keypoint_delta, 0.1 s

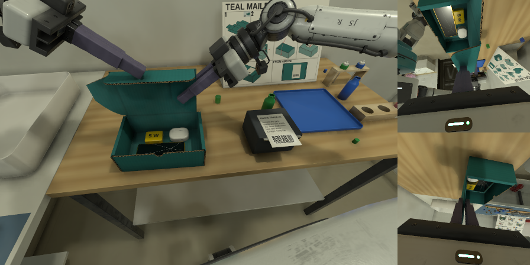R -42 264 361, -76 64 -8, 10 0 -99, 9. L -123 166 314, 76 64 7, -9 0 100, 0. Base. Head -17 49. Camera 401, 0 75 66, 100 0 0

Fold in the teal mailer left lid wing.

R500501500501501495500501504 L488481505494501545505501466 B500500500
